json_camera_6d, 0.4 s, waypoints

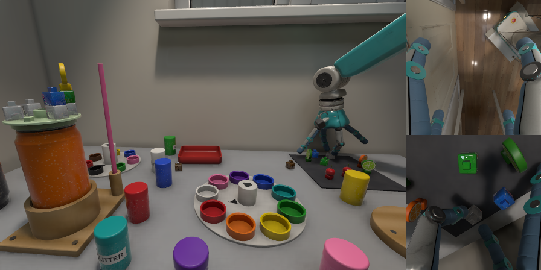R 395 45 570, 17 95 26, 8 -27 96, 23, tips 0 -18 123, 91 0 113, 0 19 123, -96 0 109. L -406 -93 -68, 0 96 28, 74 -18 64, 126, tips 0 73 123, 73 0 123, 0 -73 123, -73 0 123. Base. Head -42 16. Camera 232, 0 -96 -28
{"right": {"position": [0.395, 0.045, 0.570], "rotation": [-0.983, 0.142, 0.119, 0.076, -0.273, 0.959], "gripper": 0.023, "thumb": [0.000, -0.018, 0.123], "index": [0.091, 0.000, 0.113], "middle": [0.000, 0.019, 0.123], "ring": [-0.096, 0.000, 0.109]}, "left": {"position": [-0.406, -0.093, -0.068], "rotation": [-0.668, -0.204, 0.715, 0.744, -0.185, 0.642], "gripper": 0.126, "thumb": [0.000, 0.073, 0.123], "index": [0.073, 0.000, 0.123], "middle": [0.000, -0.073, 0.123], "ring": [-0.073, 0.000, 0.123]}, "base": [0.000, 0.000, 0.000], "head": [-0.732, 0.279]}

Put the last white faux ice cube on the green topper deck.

{"right": {"position": [0.395, 0.053, 0.573], "rotation": [-0.984, 0.134, 0.118, 0.077, -0.280, 0.957], "gripper": 0.000, "thumb": [0.000, -0.012, 0.122], "index": [0.096, 0.000, 0.108], "middle": [0.000, 0.011, 0.121], "ring": [-0.095, 0.000, 0.109]}, "left": {"position": [-0.406, -0.093, -0.068], "rotation": [-0.668, -0.204, 0.715, 0.744, -0.185, 0.642], "gripper": 0.126, "thumb": [0.000, 0.073, 0.123], "index": [0.073, 0.000, 0.123], "middle": [0.000, -0.073, 0.123], "ring": [-0.073, 0.000, 0.123]}, "base": [0.000, 0.000, -0.001], "head": [-0.731, 0.279]}
